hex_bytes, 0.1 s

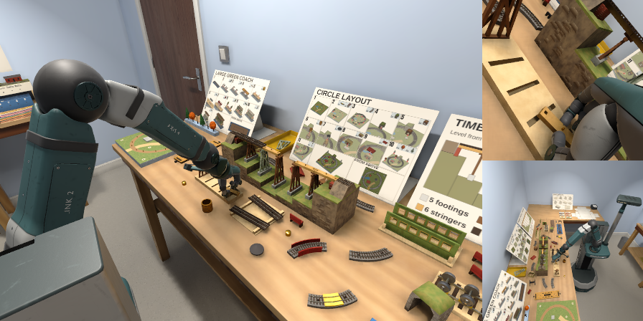R -68 551 720, 2 100 -2, 53 0 85, 3, tips 18 32 106, 19 57 108, 6 44 73. Base. Camera 562, -3 51 86, 100 7 0

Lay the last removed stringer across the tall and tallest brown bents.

7FE8007DB800800800FFF7FE8178018047E77FE8018017F1800800800
